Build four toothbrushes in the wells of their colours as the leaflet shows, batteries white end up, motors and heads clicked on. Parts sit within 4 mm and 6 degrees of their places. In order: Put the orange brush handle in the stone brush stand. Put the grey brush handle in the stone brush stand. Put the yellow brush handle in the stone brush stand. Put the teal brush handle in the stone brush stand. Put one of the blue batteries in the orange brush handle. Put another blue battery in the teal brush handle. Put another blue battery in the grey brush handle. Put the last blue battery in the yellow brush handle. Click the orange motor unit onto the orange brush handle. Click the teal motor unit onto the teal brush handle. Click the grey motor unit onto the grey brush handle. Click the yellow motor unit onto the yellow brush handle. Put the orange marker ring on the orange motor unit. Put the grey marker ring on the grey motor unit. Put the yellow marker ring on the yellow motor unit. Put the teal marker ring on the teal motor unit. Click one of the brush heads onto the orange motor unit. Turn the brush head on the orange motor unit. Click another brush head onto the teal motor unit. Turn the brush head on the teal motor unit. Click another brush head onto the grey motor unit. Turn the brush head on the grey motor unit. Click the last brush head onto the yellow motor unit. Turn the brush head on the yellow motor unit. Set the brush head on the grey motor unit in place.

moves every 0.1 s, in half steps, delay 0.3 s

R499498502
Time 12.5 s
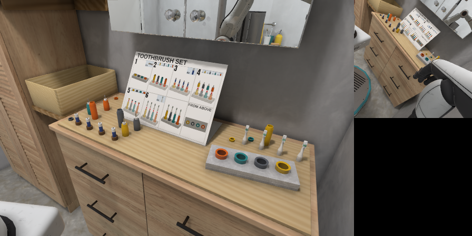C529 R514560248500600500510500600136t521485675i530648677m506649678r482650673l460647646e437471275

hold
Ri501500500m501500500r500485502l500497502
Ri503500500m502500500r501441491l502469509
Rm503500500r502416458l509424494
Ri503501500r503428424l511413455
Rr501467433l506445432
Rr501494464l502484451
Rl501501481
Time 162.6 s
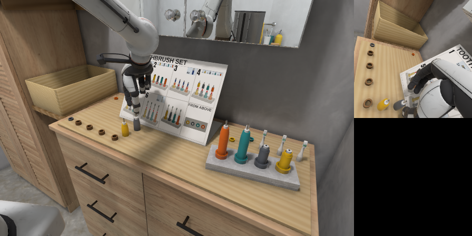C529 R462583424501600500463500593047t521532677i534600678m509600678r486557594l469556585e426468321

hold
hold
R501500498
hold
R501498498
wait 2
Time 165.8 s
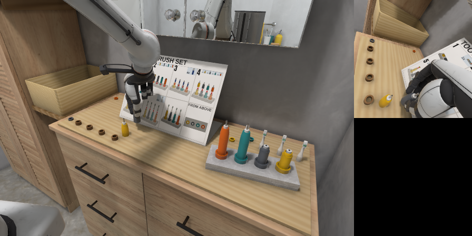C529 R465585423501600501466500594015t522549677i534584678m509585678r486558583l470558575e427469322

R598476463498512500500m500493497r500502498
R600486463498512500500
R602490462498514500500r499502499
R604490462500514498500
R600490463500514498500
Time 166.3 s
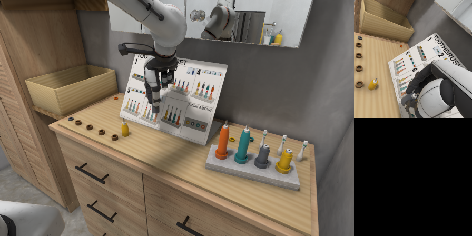C529 R485574415501600501475499597014t521549676i534583678m509585678r486560580l469559573e430468318

R598488463500514498500
R600488463500514498500
R598488465500514498500
R598488465500514498500
R598488463500514498500
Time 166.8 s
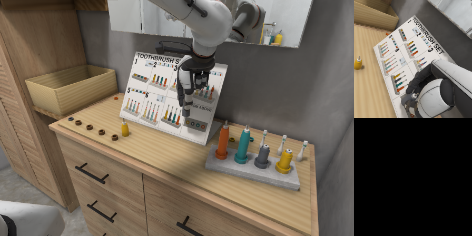C529 R513571405500600501488499599014t521549676i534583678m509585678r485561580l469560572e440472318

R599488461500514498500
R598488457500514498500
R593488452500512498500
R589488445500512498500
R579492435500512498500
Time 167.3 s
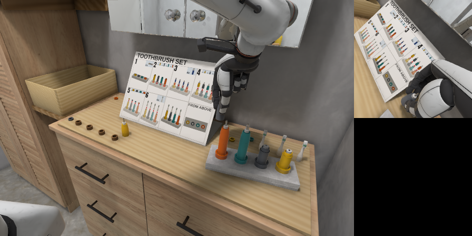C529 R541568394500600500501500600014t521549676i534583678m509585678r485561580l469560572e453479318

R566496426500510498500
R552506421500508498500
R539518424500508498500
R521526452
R507526478500502498500
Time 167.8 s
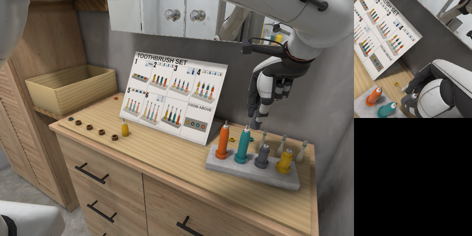C529 R564567375500600500512500599014t521549676i534583678m509585678r485561580l469560572e467487313

R499518494
hold
R498496500
hold
hold
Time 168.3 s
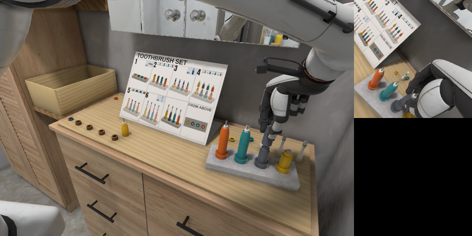C529 R567573368501600500514500599014t521549676i534583678m509585678r485561580l469560572e468488311

hold
R496498501
hold
hold
hold
R498500499502502500500
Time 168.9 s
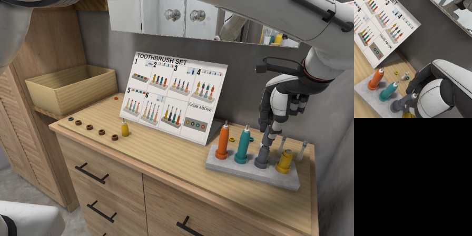C529 R567572368501600500514500599014t521549676i534583678m509585678r485561580l469560572e468488311

R498502499504502499500
R498504499503500497500
R498506499
R498508499
R498508499
R498508499
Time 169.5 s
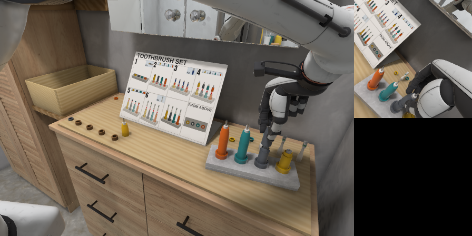C529 R567573368502600502515498599014t521549676i534583678m509585678r485561580l469560572e468487310

R498508499
R498510500
R498508500
R498508500
R498508499
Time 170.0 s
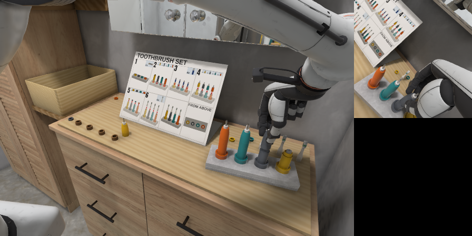C529 R567576368502600502515498599014t521549676i534583678m509585678r485561580l469560572e468488311

R498506499
R498498499
hold
hold
hold
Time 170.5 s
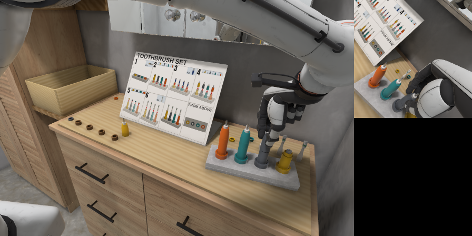C529 R567578368502600502515498599014t521549676i534583678m509585678r485561580l469560572e469488311

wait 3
R498502500t502521493i498491497m499489495r500499500
R498506500t503527491i497488496m499485494
R498510500t503528490
R498514499i498487496r500501499
R498520499
R498524499
R498528499
R496532499
R496536499
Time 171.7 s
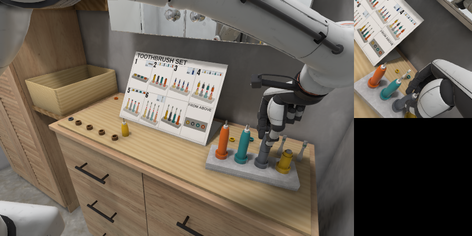C529 R567578368503600502515497599012t522550676i534582678m509585678r486561580l469560572e469488311

R496540499
R498544499
R500500502500500500500
R498500500499500502500
hold
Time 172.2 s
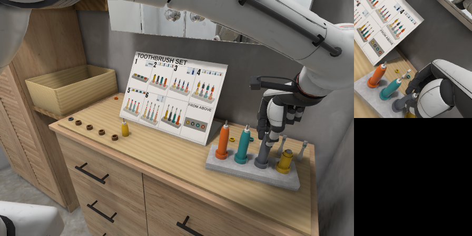C529 R567579368503600503515497599012t521550676i535582678m509585678r486561579l469560572e469488311

hold
hold
hold
R498498500
hold
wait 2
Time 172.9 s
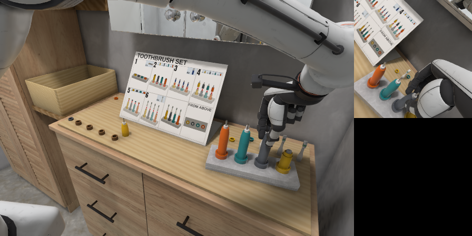C529 R567579368503600503515497599012t521550676i535582678m509585678r486561579l469560572e469488311

Ri497489496m499486494
Rt501513496i498495498m500493497
Rt500499500i501500500m501500500
Ri500501500m500501500
Rt500499500i500501500m500502500
Rt500499500i500502500m500502500
Rt500497500i500503500m500503500
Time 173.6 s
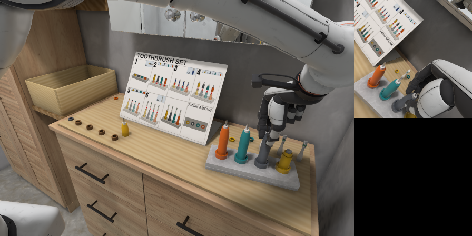C529 R567578368502600502515497599014t522549676i534583678m509586678r486561579l469560572e469488311

Rt500490500i500511500m500509500r500499502l500500503
Rt500485500i499515500m500513499r501497509l500497507
Rt500488500m500510499r501498506l500498505
Rt500494500r500496506l501497507
Rm500501500r500497505l501499505
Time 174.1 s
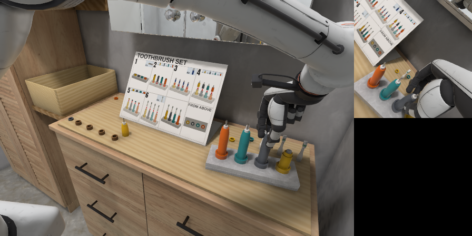C529 R567579368502600502515497599029t521542676i535591678m509593678r486560581l469559574e469488311

Rl501498504
R498488499r500500503l501500503
R495470497r500501502l501500502
R495444497
R496422499r499501502
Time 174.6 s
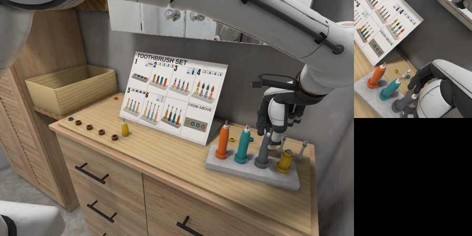C529 R567578368502600502515497599046t521533676i534600678m509600678r487555591l469555583e469488311

R481414505500498502500
R454420516499496502500
R426448527498496500500
R404478536498496500500
R395502541498494500500
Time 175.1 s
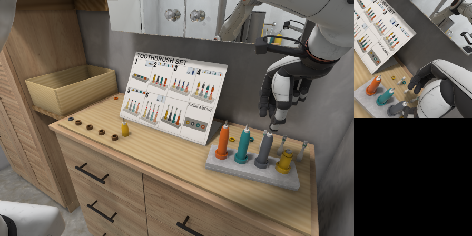C529 R564561369502600503514497599046t521533677i534600678m509600678r486557593l470556585e465485310

R395512541500492502500
R396514538500492502500
R394514539500494502500
R394514539499494502500
R392514539499492502500
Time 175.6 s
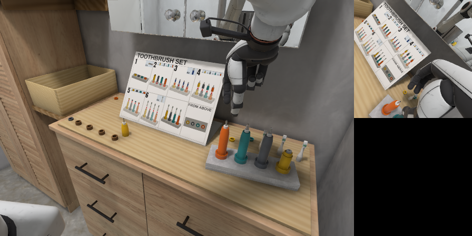C529 R539558379502600502509498600046t521533677i534600678m509600678r486557594l470556585e447473310

R395514541500492502500
R396514538500492502500
R396514538500492502500
R394514539500492502500
R394514539500492502500
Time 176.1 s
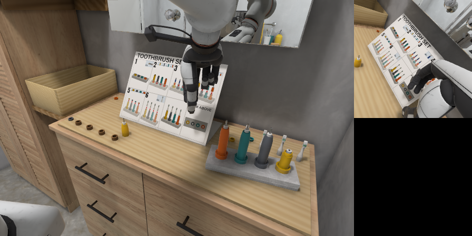C529 R511563390502600501503499600046t521533677i534600678m509600678r486557594l470556585e430467308

R396514538500494500500
R395514541500494500500
R396514538500492502500
R396518538
R398524538500494502500
